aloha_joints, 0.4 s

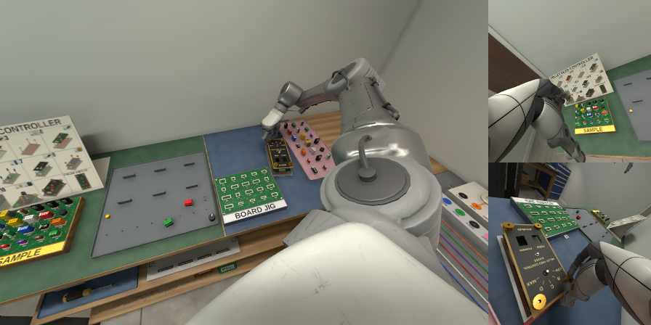R joints 62 75 -112 51 -13 73 49, 550 -568 59, -1 0 -100, 6 100 0, 5, tips 17 36 122, 20 65 123, 7 48 68, -11 46 60. L joints 51 74 -16 127 73 -99 54, 579 345 417, 0 0 -100, -100 0 0, 104, tips 9 10 133, 25 -112 135, 6 -113 135, -11 -113 131. Torso joints 827. Base. Head -39 48. Camera 117 -50 643, 51 -42 -75, -63 -77 0
[0.892, 1.283, -0.281, 2.213, 1.271, -1.729, 0.943, 1.00, 0.009, 0.010, 0.133, 0.025, -0.112, 0.135, 0.006, -0.113, 0.135, -0.011, -0.113, 0.131, 1.082, 1.315, -1.963, 0.883, -0.221, 1.267, 0.852, 0.04, 0.017, 0.036, 0.122, 0.020, 0.065, 0.123, 0.007, 0.048, 0.068, -0.011, 0.046, 0.060, 0.827, 0.000, 0.000, 0.000, -0.686, 0.844]

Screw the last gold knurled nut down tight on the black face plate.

[0.895, 1.281, -0.284, 2.212, 1.269, -1.730, 0.943, 1.00, 0.009, 0.010, 0.133, 0.025, -0.112, 0.135, 0.006, -0.113, 0.135, -0.011, -0.113, 0.131, 0.992, 1.571, -1.858, 1.411, -0.032, 0.491, 1.378, 0.00, 0.018, 0.046, 0.119, 0.021, 0.055, 0.119, 0.007, 0.048, 0.068, -0.011, 0.045, 0.060, 0.827, 0.000, 0.000, 0.000, -0.684, 0.844]
